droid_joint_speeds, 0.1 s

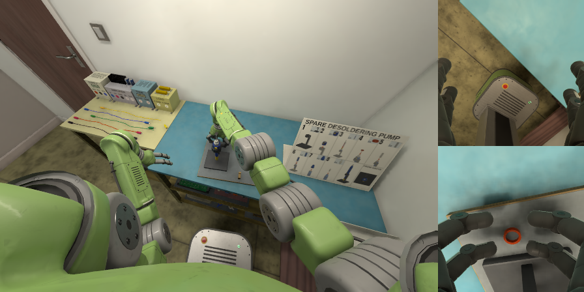R joints -28 53 23 5 152 96 -79, 613 90 29, 0 1 -100, -21 -98 -2, 33, tips 18 -25 131, 18 24 130, -18 24 131, -18 -24 130. L joints 35 -39 72 88 126 149 -145, 371 361 101, 18 -2 -98, 60 -79 13, 126, tips 18 74 147, 18 -74 147, -18 -74 147, -18 74 147. Torso joints 688. Base. Camera 105 13 725, 57 9 -82, 15 -99 0

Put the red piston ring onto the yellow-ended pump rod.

[0.00, -0.11, 0.00, 0.24, -0.07, 0.17, -0.07, 0.82, 0.000, 0.050, 0.000, 0.000, -0.050, 0.000, 0.000, -0.050, 0.000, 0.000, 0.060, 0.000, 0.00, -0.09, 0.28, -0.11, -0.16, 0.19, -0.15, 0.00, 0.000, 0.000, 0.000, 0.000, 0.000, 0.000, 0.000, 0.000, 0.000, 0.000, 0.000, 0.000, -0.057, 0.000, 0.000, 0.00]
